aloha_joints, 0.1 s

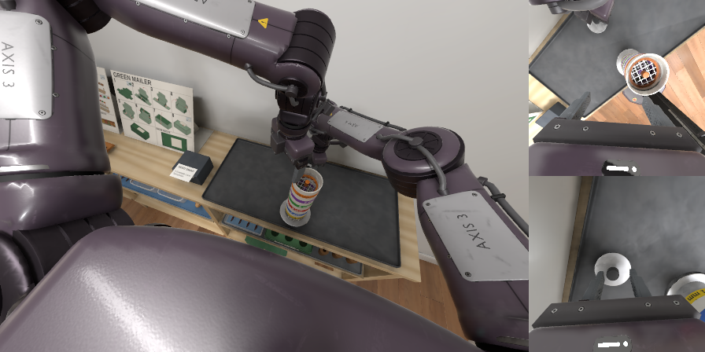R joints 87 -11 -130 36 -62 29 31, 600 -8 58, -1 0 -100, -91 -42 1, 46. L joints 127 24 -113 115 -70 28 134, 410 68 285, 0 0 -100, -71 -71 0, 95. Torso joints 775. Base. Camera 123 25 672, 50 19 -85, 35 -94 0
[2.223, 0.425, -1.973, 2.003, -1.217, 0.485, 2.331, 0.86, 1.514, -0.198, -2.270, 0.637, -1.075, 0.501, 0.549, 0.42, 0.775, 0.000, 0.000, 0.000]

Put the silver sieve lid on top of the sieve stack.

[2.295, 0.563, -2.069, 2.052, -1.222, 0.495, 2.208, 0.86, 1.468, -0.280, -2.314, 0.476, -1.094, 0.563, 0.503, 0.42, 0.775, 0.000, 0.000, 0.000]
